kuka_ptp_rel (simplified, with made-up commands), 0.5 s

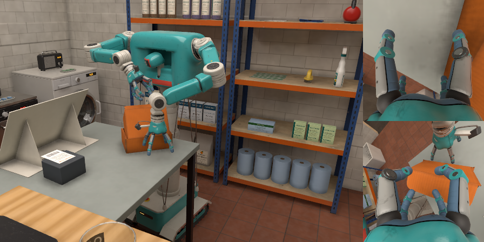R joints 82 15 -70 83 91 -51 153, 411 177 1051, -4 67 -74, 26 -71 -66, 61, tips 0 -37 123, 37 0 123, 0 38 123, -38 0 123. L joints 59 52 -74 79 -101 71 -44, 506 321 849, 0 0 -100, 13 -99 0, 126, tips 0 73 123, 73 0 123, 0 -73 123, -73 0 123. Torso joints 514. Base. Camera 1484 1112 1424, -78 -53 -34, -57 82 2

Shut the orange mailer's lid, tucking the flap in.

R: PTP_REL {A1 -1.35, A2 -0.61, A3 -0.82, A4 -0.47, A5 -1.06, A6 0.92, A7 -0.46}
R: GRIP(61.9)
L: PTP_REL {A1 -0.13, A2 0.13, A3 -0.01, A4 1.13, A5 -0.25, A6 -0.12, A7 1.24}
